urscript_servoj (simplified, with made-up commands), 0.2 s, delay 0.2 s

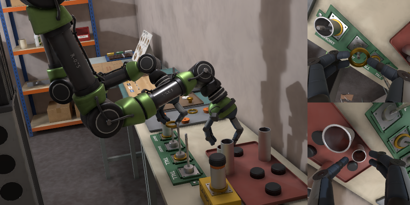R joints -10 9 96 -30 -80 -129, 557 -191 928, -2 2 -100, -73 68 3, 48, tips 0 -33 146, 12 32 146, -12 32 147. L joints -25 -2 110 24 -72 144, 450 -3 943, 3 -4 -100, 49 -87 5, 36, tips 0 27 130, 12 -27 131, -12 -27 131. Torso joints 729. Base. Camera 68 -1099 1439, 27 91 -33, 94 -31 -10
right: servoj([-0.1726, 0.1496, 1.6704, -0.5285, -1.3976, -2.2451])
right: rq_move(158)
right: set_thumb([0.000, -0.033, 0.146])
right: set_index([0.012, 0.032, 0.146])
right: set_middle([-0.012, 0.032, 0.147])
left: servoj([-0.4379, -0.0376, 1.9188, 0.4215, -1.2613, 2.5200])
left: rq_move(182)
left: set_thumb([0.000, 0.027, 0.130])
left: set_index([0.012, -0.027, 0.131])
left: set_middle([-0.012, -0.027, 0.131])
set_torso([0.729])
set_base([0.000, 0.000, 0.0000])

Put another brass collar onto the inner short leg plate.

right: servoj([-0.1730, 0.1489, 1.6709, -0.5293, -1.3973, -2.2443])
left: servoj([-0.4404, -0.0595, 1.7697, 0.4535, -1.1010, 2.4423])
left: rq_move(211)
left: set_thumb([0.000, 0.014, 0.124])
left: set_index([0.012, -0.016, 0.127])
left: set_middle([-0.012, -0.017, 0.127])
set_base([0.000, 0.000, 0.0001])
